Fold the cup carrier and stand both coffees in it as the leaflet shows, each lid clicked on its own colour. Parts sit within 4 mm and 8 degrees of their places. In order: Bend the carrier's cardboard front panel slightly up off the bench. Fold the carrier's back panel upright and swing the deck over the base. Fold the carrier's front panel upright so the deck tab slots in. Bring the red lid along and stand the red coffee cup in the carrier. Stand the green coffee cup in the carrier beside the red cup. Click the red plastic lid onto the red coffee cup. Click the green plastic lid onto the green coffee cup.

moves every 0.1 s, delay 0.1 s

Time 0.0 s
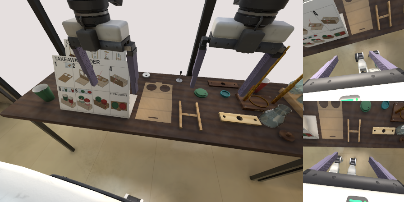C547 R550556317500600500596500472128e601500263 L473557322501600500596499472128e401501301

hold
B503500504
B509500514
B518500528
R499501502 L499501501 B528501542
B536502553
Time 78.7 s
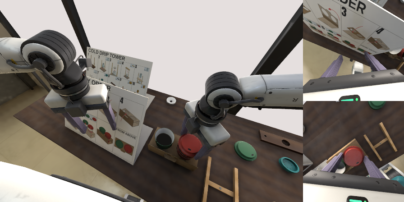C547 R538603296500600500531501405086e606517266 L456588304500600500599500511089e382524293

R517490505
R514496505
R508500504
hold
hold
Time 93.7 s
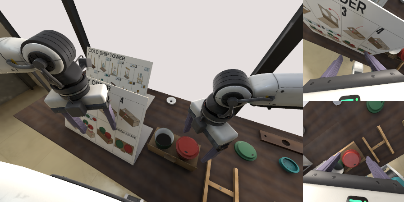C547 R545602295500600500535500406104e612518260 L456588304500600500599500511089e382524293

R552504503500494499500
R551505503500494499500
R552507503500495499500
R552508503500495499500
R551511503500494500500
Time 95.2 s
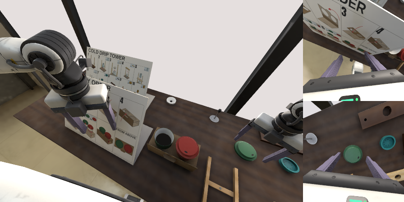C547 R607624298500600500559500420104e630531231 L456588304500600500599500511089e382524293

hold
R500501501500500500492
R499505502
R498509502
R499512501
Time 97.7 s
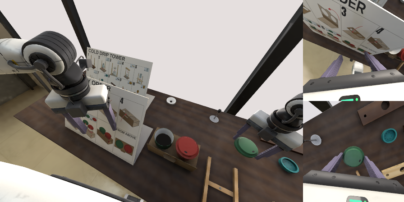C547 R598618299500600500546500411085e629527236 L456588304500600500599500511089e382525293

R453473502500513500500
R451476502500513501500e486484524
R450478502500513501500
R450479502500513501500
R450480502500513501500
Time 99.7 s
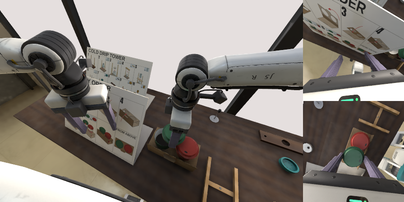C547 R522599304499600500475500403085e590514276 L456588304500600500599500511089e382524293

R491506503501500506500
R488511504502500508500
R487515504503500509500
R490515502502500508500
R494512501501500505500e505507499
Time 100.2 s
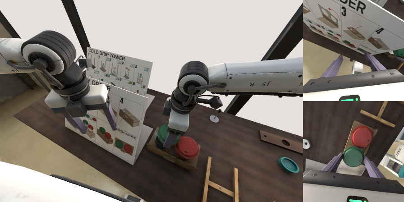C547 R516605305487599503475500403085e593520276 L456588304500600500599500511089e382524293

R495508501
R494503501
R495501501500500500500
R496500501
R497501501499500496500
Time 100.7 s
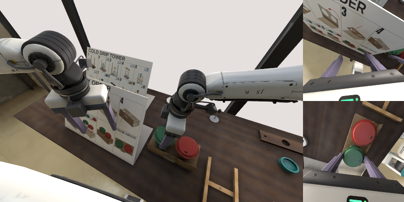C547 R514608306484599504475500403085e592521277 L456588304500600500599500511089e382524293

R498502501498500491500
R499504500498500489500
R500504500498500490500
R502503500499500494500
R504502499
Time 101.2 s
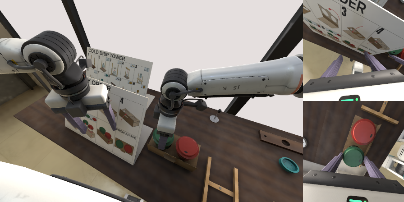C547 R513609306499600500475500403085e581519281 L456588304500600500599500511089e382524293

R504502499500500500500
hold
R501502500
hold
hold
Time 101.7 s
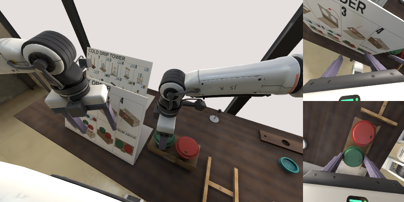C547 R514610306500600500475500403085e581520281 L456588304500600500599500511089e382525293

R501505500
R501508500
R501510500
R502512500
R502512499
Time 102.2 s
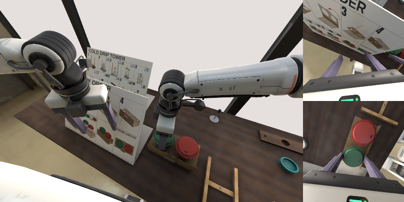C547 R514610307500600500474500403086e581520281 L456588304500600500599500511089e382525293

hold
hold
hold
R502505499499499499511
R502501499
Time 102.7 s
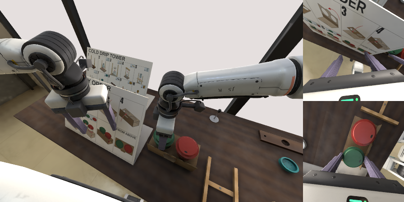C547 R514611306500600500474500403085e581520281 L456588304500600500599500511089e382525293

R502500499
hold
R500499500
hold
R500497500
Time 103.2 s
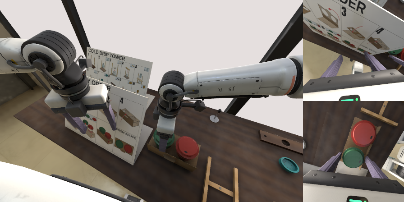C547 R514611306500600500475500403096e581520281 L456588304500600500599500511089e382524293

R500494500
R500488500
R500479500
R500467500
R500458500
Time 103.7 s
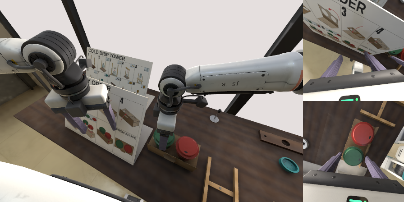C547 R514603306500600500475500403096e582515280 L456588304500600500599500511089e382524293

R500455500
R500457500500500500500e501477492
R500467500
R500478500
R500490500
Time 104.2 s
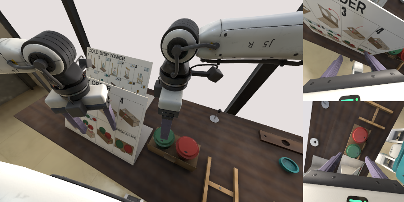C547 R514582306500600500475500403096e583506276 L456588304500600500599500511089e382525293

R500497501
hold
hold
hold
hold
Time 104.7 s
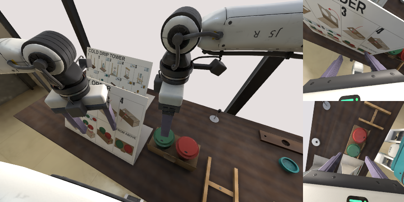C547 R514581306500600500475500403096e583505276 L456588304500600500599500511089e382524293

hold
hold
hold
hold
hold
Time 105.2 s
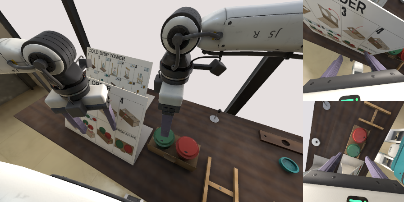C547 R514581306500600500475500403096e583505276 L456588304500600500599500511089e382524293

hold
hold
hold
hold
hold
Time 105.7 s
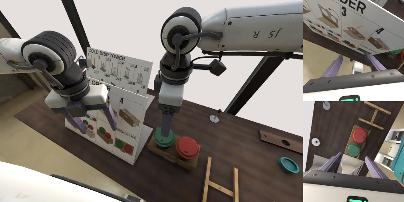C547 R514581306500600500475500403096e583505276 L456588304500600500599500511089e382524293

hold
hold
hold
hold
hold
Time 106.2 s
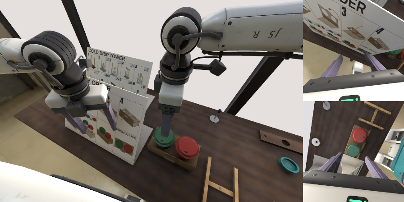C547 R514581306500600500475500403096e583505276 L456588304500600500599500511089e382524293

done
